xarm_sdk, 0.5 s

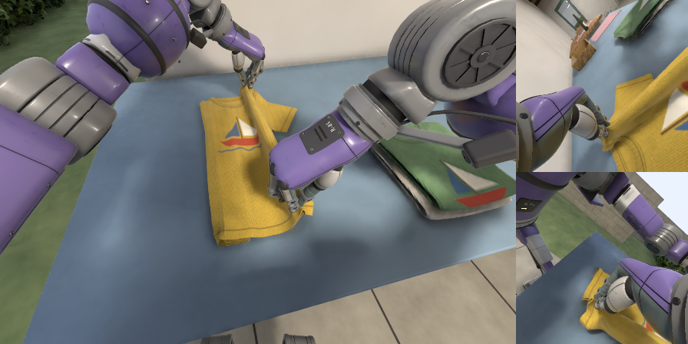R 353 -56 66, 3 1 -100, -22 98 0, 0, tips 15 39 125, 22 50 126, 4 50 126, -13 47 122. L 711 25 65, 23 5 -97, -22 97 0, 0, tips 13 -40 125, 22 -50 126, 6 -49 126, -13 -47 121. Base. Head 0 52. Camera 207 0 325, 62 0 -79, 0 -100 0
right.set_servo_cartesian([353.1, -55.8, 65.9, -179.9, 1.9, -167.2])
right.set_gripper_position(0)
right.move_thumb(14.7, 38.9, 125.0)
right.move_index(21.8, 50.3, 125.7)
right.move_middle(4.4, 49.8, 125.7)
right.move_ring(-12.6, 47.1, 122.0)
left.set_servo_cartesian([711.1, 25.4, 64.7, -179.9, 13.8, -167.0])
left.set_gripper_position(0)
left.move_thumb(12.9, -39.6, 125.3)
left.move_index(22.5, -50.2, 125.7)
left.move_middle(5.6, -49.1, 125.6)
left.move_ring(-12.6, -46.8, 121.4)
base.move(0.0, 0.0, 0.0)
head.move(-0.1, 52.0)

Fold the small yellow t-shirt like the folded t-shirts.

right.set_servo_cartesian([348.8, -35.5, 83.3, -180.1, 4.8, -167.3])
right.set_gripper_position(2)
right.move_thumb(19.8, 76.3, 105.4)
right.move_index(18.3, 28.2, 115.1)
right.move_middle(5.0, 39.1, 120.0)
right.move_ring(-12.6, 47.0, 122.0)
left.set_servo_cartesian([706.3, 45.4, 82.0, -179.9, 14.3, -166.9])
left.move_thumb(20.3, -78.3, 105.0)
left.move_index(18.1, -28.5, 115.2)
left.move_middle(5.3, -38.5, 120.1)
left.move_ring(-12.6, -46.7, 121.4)
base.move(-0.1, -0.2, 0.0)
